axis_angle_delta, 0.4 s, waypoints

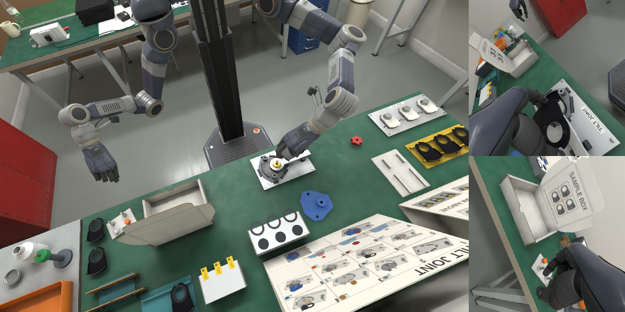R 377 -553 121, 14 -30 -94, 91 42 0, 10, tips 15 29 125, 15 64 125, 6 44 75, -10 40 66, -21 39 59. L 526 86 110, -1 7 -100, 8 99 7, 82, tips 15 2 124, 24 -96 126, 6 -95 125, -10 -43 56, -22 -42 51. Base. Camera 869 -183 778, -51 9 -85, 34 93 -11

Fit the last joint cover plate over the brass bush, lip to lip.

right position: 7.7 -5.0 -2.0; rotation: -0.71 -0.70 0.00 0.6; gripper: 1.0; thumb: 0.0 0.0 0.0; index: 0.0 0.0 0.0; middle: 0.0 0.0 0.0; ring: 0.0 0.0 0.1; little: 0.0 0.0 0.0
left position: -0.2 -6.8 -3.0; rotation: 0.98 -0.02 -0.19 1.5; gripper: 6.7; thumb: 0.0 -0.9 0.1; index: 0.0 0.3 0.1; middle: 0.0 0.5 0.0; ring: 0.0 0.0 0.0; little: 0.0 0.0 0.0
base: 0.0 0.0 0.0
